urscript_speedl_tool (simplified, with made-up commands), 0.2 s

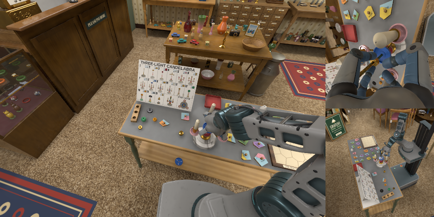R 252 610 398, 11 88 46, -83 34 -44, 26, tips 0 -24 157, 21 0 125, 0 21 124, -31 0 158. Base. Head 8 50. Camera 789, 0 77 64, 100 0 0

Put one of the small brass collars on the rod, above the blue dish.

speedl(in_tool([0.040, 0.040, 0.105, 0.00, 0.00, 0.00]), a=5)
rq_move(220)
set_thumb([0.000, 0.000, 0.000])
set_index([0.000, 0.000, 0.000])
set_middle([0.000, 0.000, 0.000])
set_ring([0.000, 0.000, 0.000])
set_base([0.000, 0.000, 0.00])
set_head([0.00, 0.00])
